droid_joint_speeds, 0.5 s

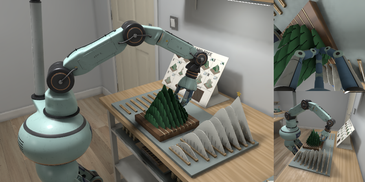R joints 18 51 63 -5 81 44, 494 -196 94, -40 0 -92, 45 -87 -20, 0, tips 0 -9 146, 8 5 146, -6 2 146. Torso joints 268. Base. Camera -307 -1213 797, 43 79 -43, 86 -50 -5

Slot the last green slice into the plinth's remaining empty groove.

[0.00, 0.00, 0.00, 0.00, 0.00, 0.00, 0.89, 0.000, -0.031, 0.009, 0.034, 0.018, 0.015, -0.037, 0.023, 0.014, 0.000, 0.000, 0.000, 0.000]
